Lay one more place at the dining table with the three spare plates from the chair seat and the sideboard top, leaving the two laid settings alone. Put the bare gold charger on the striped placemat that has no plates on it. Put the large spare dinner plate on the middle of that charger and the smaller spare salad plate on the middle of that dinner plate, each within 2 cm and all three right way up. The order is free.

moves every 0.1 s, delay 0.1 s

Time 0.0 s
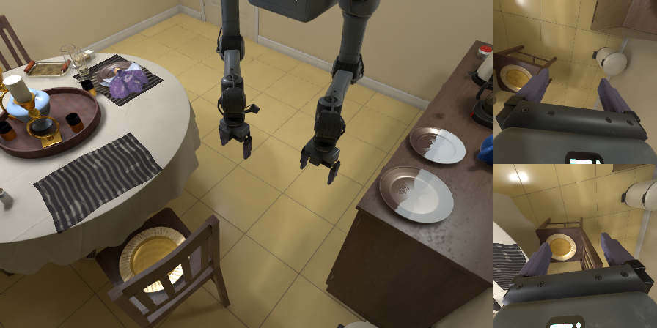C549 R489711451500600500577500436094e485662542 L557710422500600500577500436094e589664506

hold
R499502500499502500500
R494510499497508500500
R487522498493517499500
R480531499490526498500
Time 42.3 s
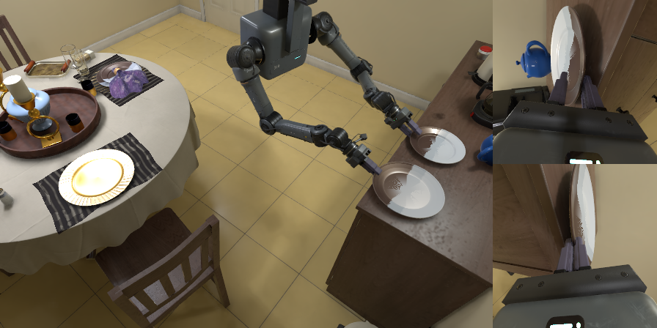C549 R628754459572534440526406478006e525767550 L688753511569544443467590528030e652748630

R487498511 L505499495
R493498506498500498530 L504499496
R498497501
hold
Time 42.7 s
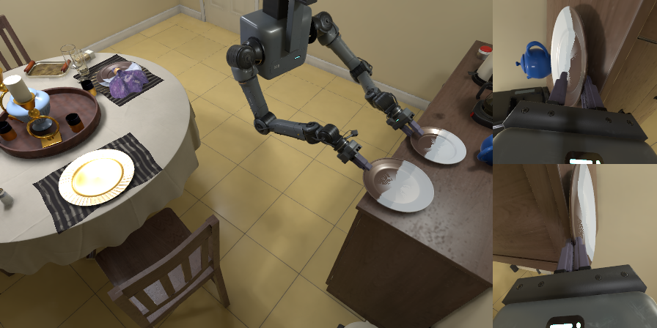C549 R623754464572534440526406478006e521770553 L689753510569544442467590528030e652748629

R501497499498500497500
R500501500
hold
R502502499
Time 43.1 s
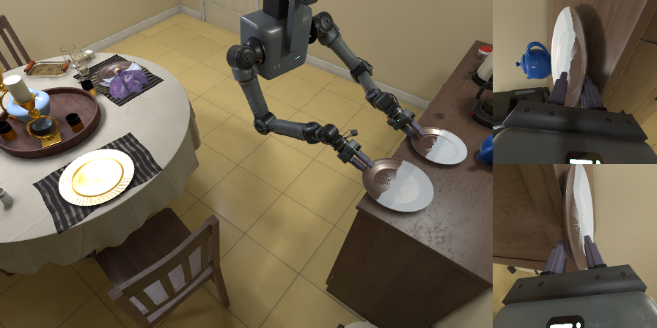C549 R623753464573531439524405480036e521770554 L690753509569543442467590528030e652748629

R505503497
R508503494
R510503492
R511502491
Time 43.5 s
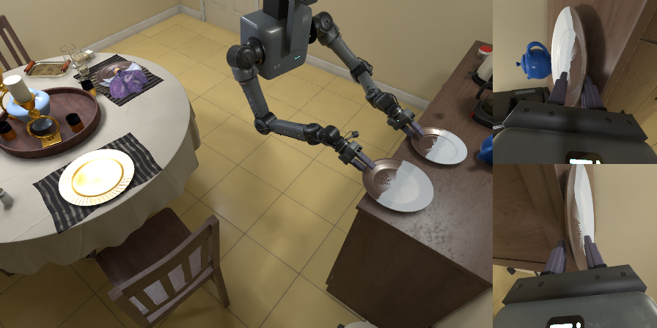C549 R625754462573531439524405480036e522769552 L690753509569543442467590528030e652748629

R509501493
R505501495
R502500498
hold
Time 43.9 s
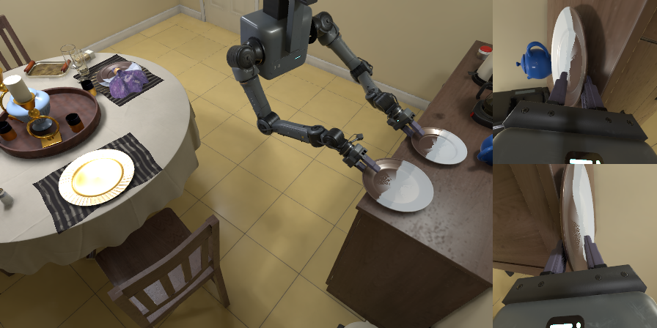C549 R629755459573531439524405480036e525767550 L690753509569543442467590528030e652748629

hold
hold
hold
R500500500500500500464 L500500500500500500470
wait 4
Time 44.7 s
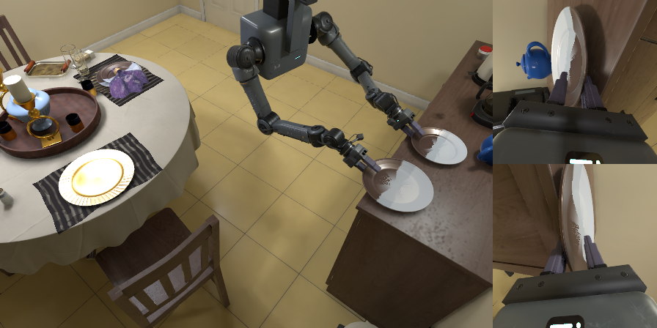C549 R629755459573531439524405480035e525767550 L690753509569543442467590528027e652748629

hold
hold
hold
L501496499
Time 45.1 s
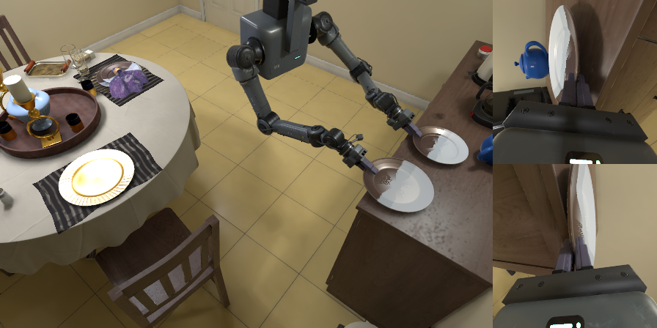C549 R629755459573533440525406479010e525767550 L689753510569545443466590528006e651749629

R501492499 L501493499
R501486499 L502488499498500498500
R501477498497500497500 L502480499498500497500
R502470498 L501472500497500496500
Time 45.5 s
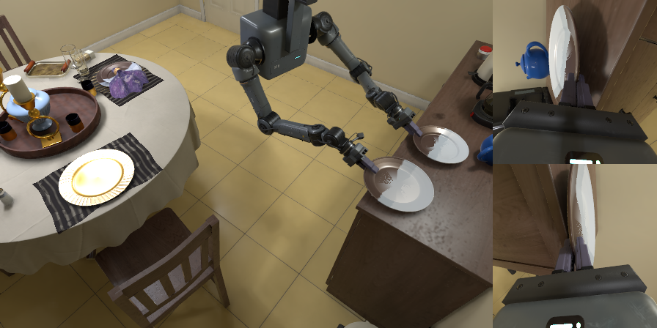C549 R629752459572534440526406478010e527766549 L689750510569544443466590528006e651748628

R502462499497500496500 L498466501
R501459499497500496500e506494492 L496465503498500497500e507492499
R501460499497500496500e506493490 L494466504e506492498
R501465499 L494469504e505494499
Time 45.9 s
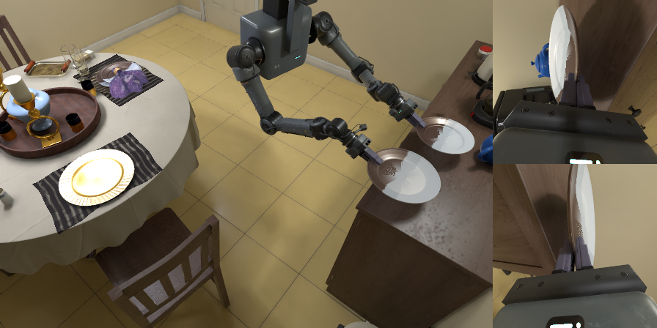C549 R629737459573531439524405480010e530763545 L688737511570541442469591527006e653746627

R501473499 L495477503e504495499
R501483499 L498485502e503496500
R501491499 Le503496502
hold
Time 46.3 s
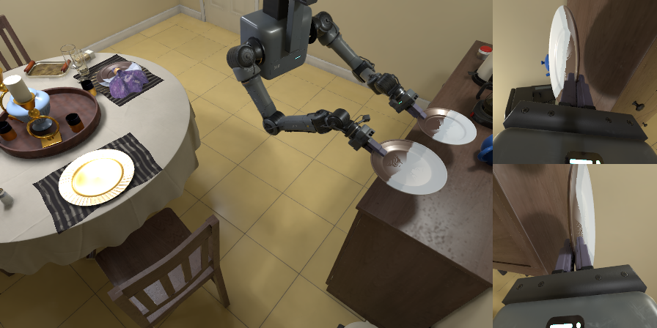C549 R629728459573531439523405480010e532760543 L686728513570541442469591526006e653745626

R501497499 L501498499498500498500
hold
hold
R501497499497500497500
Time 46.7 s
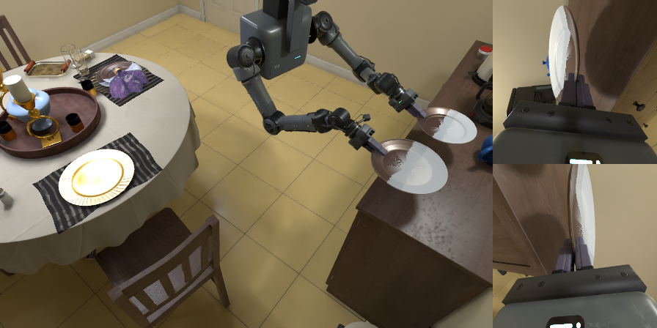C549 R629728459573531439523405480010e532760543 L686728513571540442469592526006e654745626

hold
L502498498
hold
L502497498
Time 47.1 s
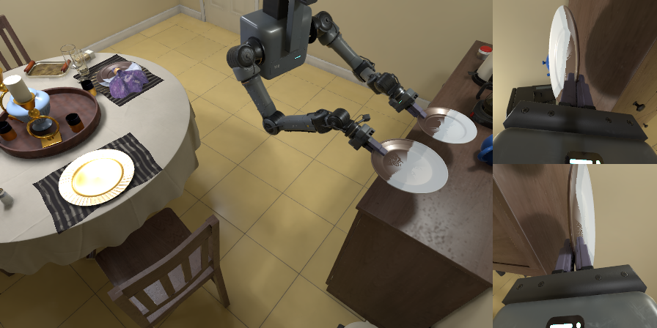C549 R629728459573529439523404481010e532761543 L686729513570540442469592526006e654745626

hold
hold
hold
B501500497
B502500491
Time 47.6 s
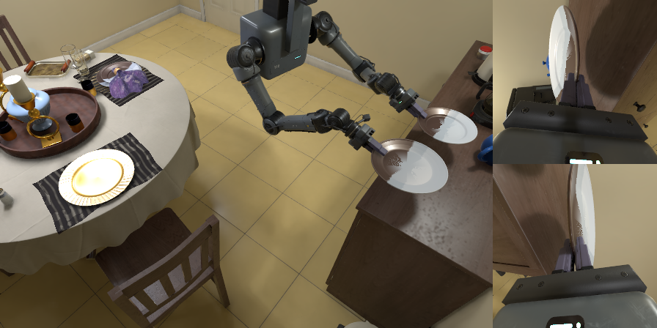C549 R629728459573529439523404481010e532761543 L686728512570540441469592526006e654745625

B502499485
R500497498 B503498478
B504498472
B505498466
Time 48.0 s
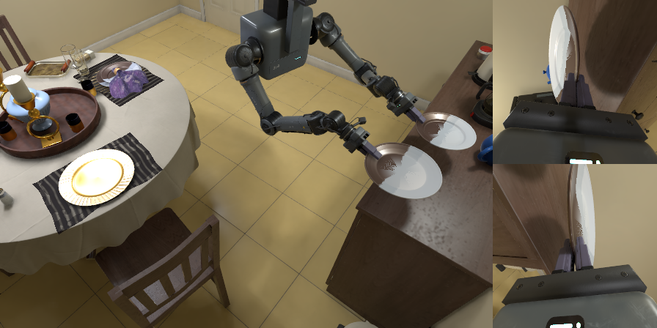C549 R618728452569529434521404480010e527761542 L679728501566540437471592528006e654745616

B506498460
L501497499 B508497454
B508497449
B509496444
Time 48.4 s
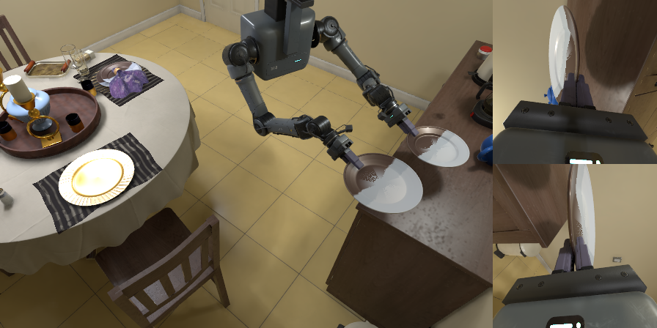C549 R599728441561529426519404477010e520761541 L665728482559540430474592531006e654745602

B509496439
R500498499498500498500 B510496434
B511495431
B511495427
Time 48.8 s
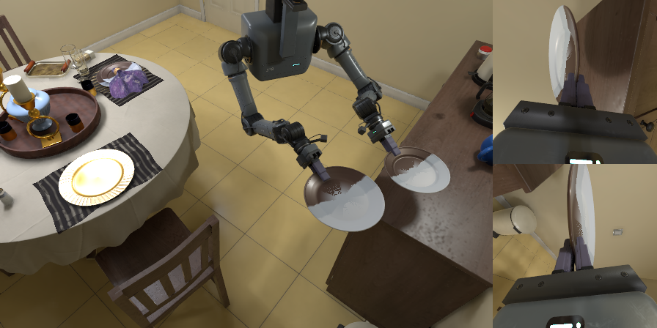C549 R564728427546529416514404474010e507761541 L637728456544540420481592535006e649745576

B511495424
B512495422
B513495420
R501497499498500499500 B513494418
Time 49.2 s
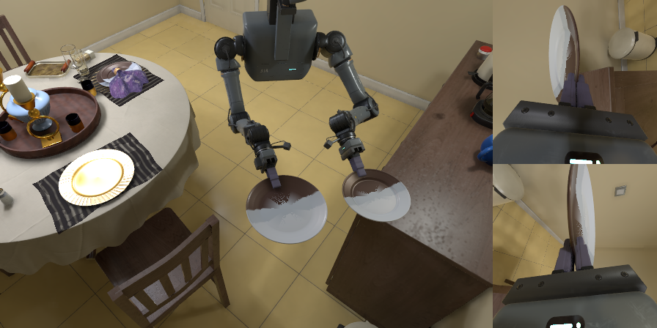C549 R518728420525529408507404472010e490761544 L596728431524540412490591539006e637745546

B512494417
L499498499499500499500 B512494417
R499498500497500499500 B513494417
B513494417
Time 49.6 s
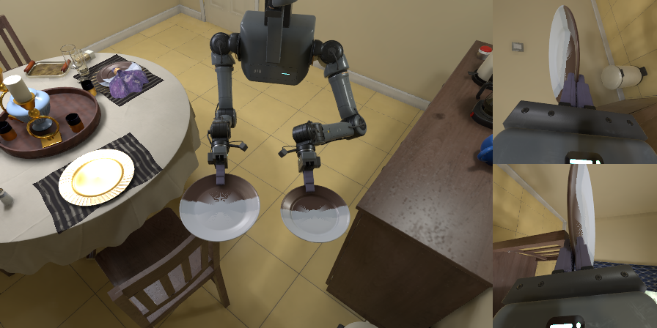C549 R469728425500530405500405470010e473761552 L546728416501541409500591541006e615744517

B512495418
R500497499498500500500 B512495420
B512495422
B512495425
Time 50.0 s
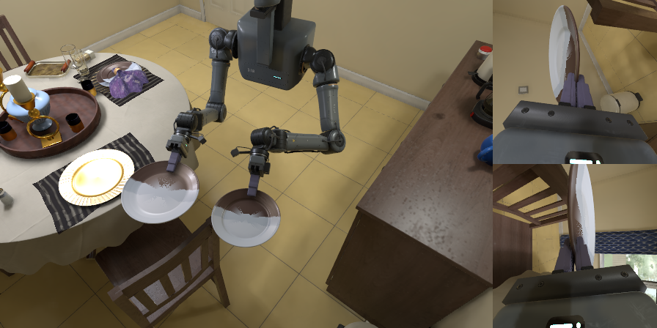C549 R424728442477530408491405471010e459761564 L496728413478541411511591539006e587744494

R499497498497500500500 B511495427
B510495431
B510496435
R500498500498500501500 B510496439
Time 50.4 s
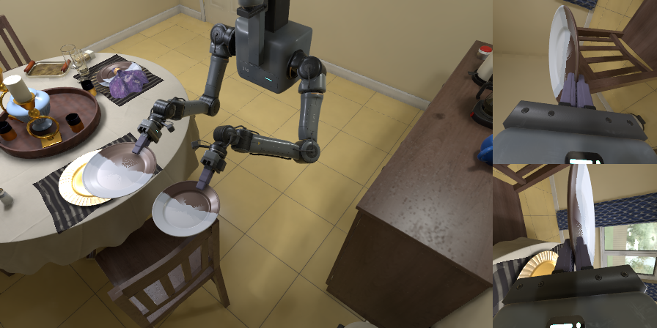C549 R384728469455530416484405474010e448760580 L448728424457541419520591536006e552744478

B509496444
L500497499499500500500 B508497449
B507497455
L500498499498500502500 B506497460
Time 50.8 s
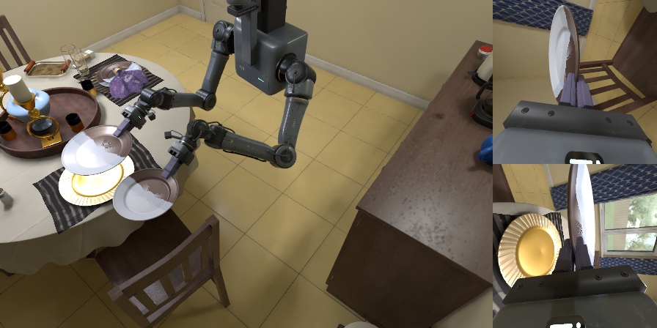C549 R363728491442531424480405477010e443760591 L418728436445542427526591532006e529745474

R500498499498500501500 L500498499498500502500 B505498466
B504499472
R500497498 B503499479
L500498498 B502499485
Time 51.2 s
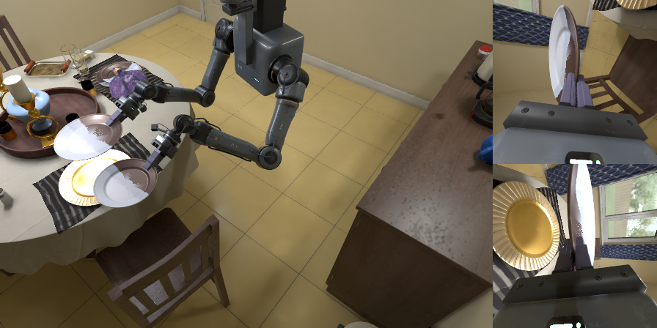C549 R353728504436531429477405478010e442760596 L404728445439541432528591530006e519744472

L500498498499500502500 B501499492
hold
hold
R500497499498499503500 L499498499
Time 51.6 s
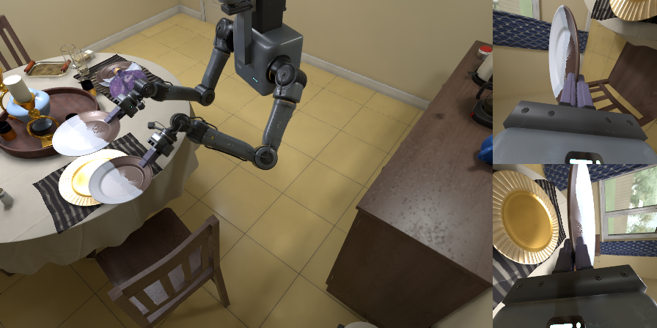C549 R351728508435531431477405479010e441760598 L401728447438541433528591530006e515745473

hold
R498497500498500503500
hold
R499498499498500503500
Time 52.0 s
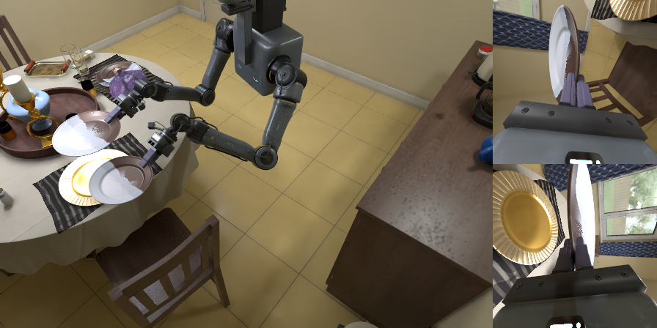C549 R351728508435530430479405479010e441760598 L401728447438541433528591529006e515745473

hold
hold
hold
R498503498 L499498499
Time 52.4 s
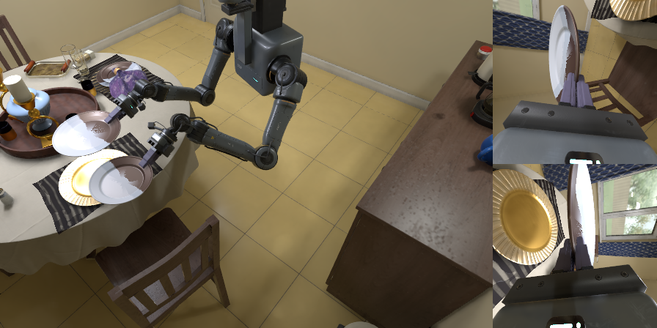C549 R351728508435530430479405479010e441761599 L401728447438541433528591529006e515745473

R497511495499500501500
R496523491500500500500
R494531488500501500500
R492541486501501499500 L499498499
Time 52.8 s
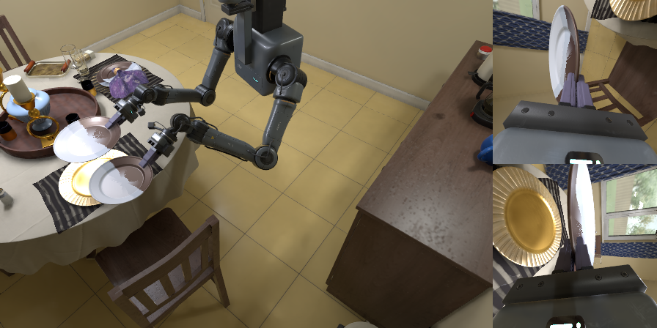C549 R350736505435532431478405477010e442761599 L401728447438541433528591529006e515745473

R491546484501500499500e498499500
R491548483501500499500e496498498
R491547484501501499500e496497495
R493542486501501499500
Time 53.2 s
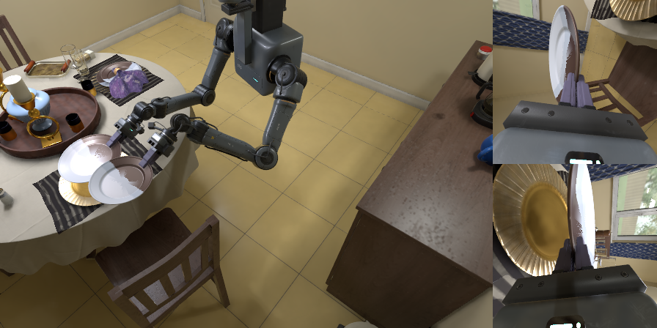C549 R346760497436538434473408473010e441760598 L401729447438541433528591529006e515745473

R495535490500500500500
R496525494
R497517497
R499509499
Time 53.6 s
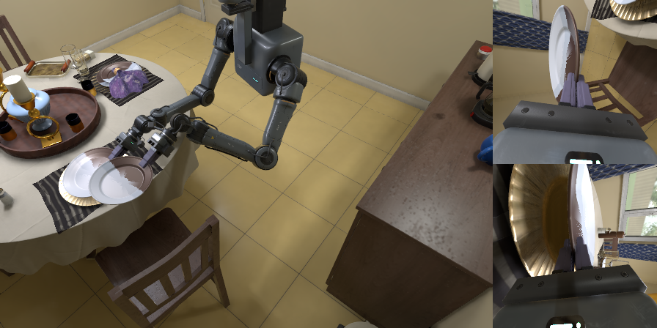C549 R344774495436540434472408471010e441759596 L401728447438541433528591529006e515745473

R499505499
R499502499
hold
hold
